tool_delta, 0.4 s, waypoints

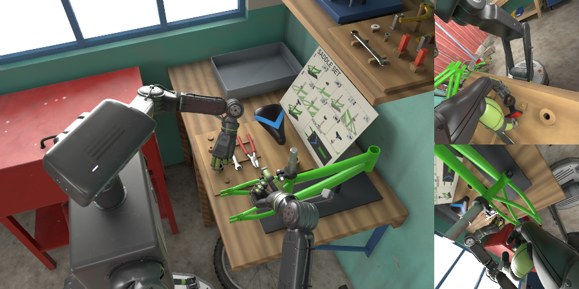R 80 834 613, -42 -10 90, -8 99 7, 8, tips 17 31 106, 18 63 108, 7 43 74, -10 40 66, -22 39 59. L -40 1088 853, -1 100 -1, 39 1 92, 52, tips 15 -13 124, 24 -80 125, 6 -79 125, -10 -40 60, -21 -40 54. Base. Camera 1898, -4 75 66, 100 5 0

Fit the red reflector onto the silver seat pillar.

R500500500500500500501t500501500i500500500m500500500r500500500l500501500 L497499470500500496485t501485499i499508499m500508498r500499497l500499498 B500500500
